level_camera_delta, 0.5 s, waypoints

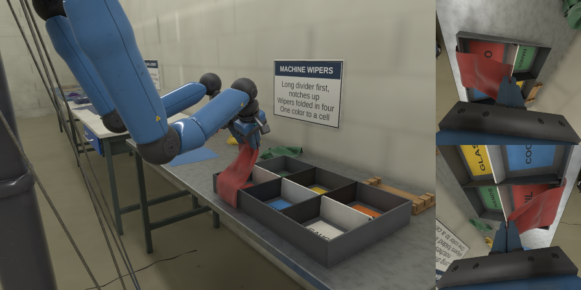R 110 307 1020, 18 86 48, -77 43 -47, 6. L 68 307 1087, 44 89 8, 77 -43 47, 3. Base. Camera 512, -1 29 96, 100 5 0

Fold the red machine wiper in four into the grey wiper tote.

R528537517500500500494 L526538517496500506498 B500500500
